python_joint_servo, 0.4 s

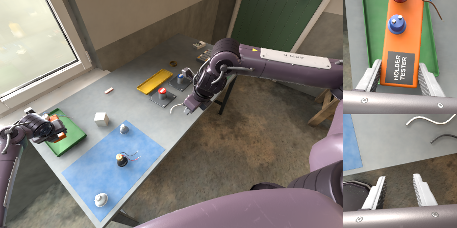R joints 92 65 -93 118 -74 -14 116, 487 -249 246, 34 5 -94, 40 -91 10, 42. L joints 32 26 -14 67 -40 -62 -114, 668 338 98, 43 15 -89, 33 -94 0, 55. Torso joints 762. Base. Camera 128 -27 725, 59 -22 -78, -35 -94 0
right.servo_j([1.606, 1.142, -1.627, 2.068, -1.289, -0.244, 2.032])
right.gripper.move(0.042)
left.servo_j([0.554, 0.448, -0.251, 1.165, -0.703, -1.083, -1.983])
left.gripper.move(0.055)
torso.move(0.762)
base.move(0.000, 0.000, 0.000)

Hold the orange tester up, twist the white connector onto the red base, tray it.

right.servo_j([1.607, 1.145, -1.627, 2.072, -1.289, -0.245, 2.033])
left.servo_j([0.671, 0.426, -0.386, 0.901, -0.532, -0.932, -2.066])
left.gripper.move(0.046)
